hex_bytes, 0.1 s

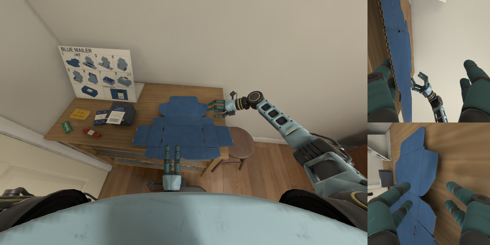R 172 569 439, -76 62 21, 64 77 2, 58, tips 19 -38 131, 19 37 131, -19 38 131, -19 -38 131. L -43 495 159, 0 -3 100, 0 -100 -3, 112, tips 18 66 131, 19 -66 131, -19 -66 131, -19 66 131. Base. Head 0 58. Camera 1424, 0 85 53, 100 0 0

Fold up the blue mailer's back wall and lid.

83E80883485280B8AC9D98007A981A8008AB8278008A182780075C82780389F81E800800800000800800800800800800800800800800800800800800800800800
